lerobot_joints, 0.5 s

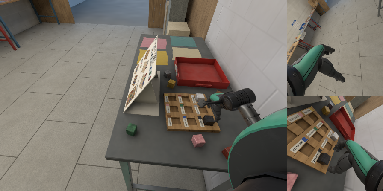R joints -27 25 34 128 16 -77 13, 306 -502 89, -12 -20 -97, 89 -46 -1, 65, tips 15 7 125, 24 86 125, 7 87 125, -10 40 66, -22 40 59. L joints 14 63 24 112 66 -95 9, 430 444 333, 0 0 -100, -100 0 0, 96, tips 15 12 123, 21 -106 124, 4 -106 125, -13 -107 122, -28 -104 102. Torso joints 331. Base. Head -25 42. Camera 95 -35 571, 64 -31 -70, -42 -91 2
{"right_j1.pos": -27.0, "right_j2.pos": 25.3, "right_j3.pos": 34.4, "right_j4.pos": 127.8, "right_j5.pos": 15.9, "right_j6.pos": -77.2, "right_j7.pos": 13.1, "right_grip.pos": 68, "right_thumb_x.pos": 15.2, "right_thumb_y.pos": 6.5, "right_thumb_z.pos": 124.6, "right_index_x.pos": 24.1, "right_index_y.pos": 85.7, "right_index_z.pos": 125.2, "right_middle_x.pos": 6.8, "right_middle_y.pos": 87.2, "right_middle_z.pos": 125.2, "right_ring_x.pos": -9.9, "right_ring_y.pos": 40.4, "right_ring_z.pos": 65.6, "right_little_x.pos": -21.6, "right_little_y.pos": 39.5, "right_little_z.pos": 59.1, "left_j1.pos": 14.1, "left_j2.pos": 62.6, "left_j3.pos": 23.6, "left_j4.pos": 112.0, "left_j5.pos": 65.6, "left_j6.pos": -95.1, "left_j7.pos": 9.3, "left_grip.pos": 100, "left_thumb_x.pos": 15.0, "left_thumb_y.pos": 12.0, "left_thumb_z.pos": 123.1, "left_index_x.pos": 21.1, "left_index_y.pos": -105.6, "left_index_z.pos": 124.2, "left_middle_x.pos": 4.0, "left_middle_y.pos": -106.2, "left_middle_z.pos": 125.3, "left_ring_x.pos": -12.6, "left_ring_y.pos": -106.9, "left_ring_z.pos": 121.5, "left_little_x.pos": -28.2, "left_little_y.pos": -104.4, "left_little_z.pos": 102.2, "t1.pos": 331.1, "forward.pos": 0.0, "left.pos": 0.0, "turn_left.pos": 0.0, "pan.pos": -25.0, "tilt.pos": 42.0}

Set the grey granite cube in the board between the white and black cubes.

{"right_j1.pos": -16.9, "right_j2.pos": 33.1, "right_j3.pos": 33.0, "right_j4.pos": 119.5, "right_j5.pos": 27.7, "right_j6.pos": -75.8, "right_j7.pos": 6.7, "right_grip.pos": 69, "right_thumb_x.pos": 15.4, "right_thumb_y.pos": 6.3, "right_thumb_z.pos": 124.6, "right_index_x.pos": 24.1, "right_index_y.pos": 87.1, "right_index_z.pos": 125.2, "right_middle_x.pos": 6.8, "right_middle_y.pos": 86.9, "right_middle_z.pos": 125.2, "right_ring_x.pos": -9.9, "right_ring_y.pos": 40.4, "right_ring_z.pos": 65.6, "right_little_x.pos": -21.7, "right_little_y.pos": 39.7, "right_little_z.pos": 59.1, "left_j1.pos": 14.2, "left_j2.pos": 62.6, "left_j3.pos": 23.6, "left_j4.pos": 112.0, "left_j5.pos": 65.6, "left_j6.pos": -95.1, "left_j7.pos": 9.3, "left_grip.pos": 100, "left_thumb_x.pos": 15.0, "left_thumb_y.pos": 12.0, "left_thumb_z.pos": 123.1, "left_index_x.pos": 21.1, "left_index_y.pos": -105.6, "left_index_z.pos": 124.2, "left_middle_x.pos": 4.0, "left_middle_y.pos": -106.2, "left_middle_z.pos": 125.3, "left_ring_x.pos": -12.6, "left_ring_y.pos": -106.9, "left_ring_z.pos": 121.5, "left_little_x.pos": -28.2, "left_little_y.pos": -104.4, "left_little_z.pos": 102.2, "t1.pos": 331.1, "forward.pos": 0.0, "left.pos": 0.0, "turn_left.pos": 0.0, "pan.pos": -25.0, "tilt.pos": 42.0}
